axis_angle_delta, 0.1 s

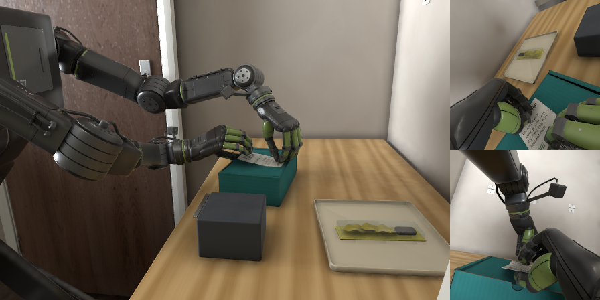R 577 71 98, 86 25 -45, 51 -32 80, 28, tips 15 22 124, 21 65 126, 4 65 125, -13 66 121, -28 68 109. L 664 37 84, 2 -3 -100, -71 70 -3, 0, tips 15 -42 122, 21 -55 124, 4 -55 124, -13 -59 121, -28 -61 109. Base. Camera 551 -797 347, -3 96 -28, 100 2 -3

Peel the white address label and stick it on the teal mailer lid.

right position: 0.0 0.1 0.0; rotation: 0.03 0.80 0.59 0.1; gripper: 3.1; thumb: 0.2 -0.4 0.1; index: 0.0 0.0 0.1; middle: 0.0 0.0 0.0; ring: 0.0 0.0 0.0; little: 0.0 -0.1 0.0
left position: -0.1 0.1 -0.7; rotation: 0.62 0.79 -0.04 0.5; gripper: 0.3; thumb: 0.0 0.3 0.1; index: 0.0 -0.3 0.1; middle: 0.0 -0.2 0.1; ring: 0.0 0.0 0.0; little: 0.0 0.0 0.0
base: 0.0 0.0 0.0
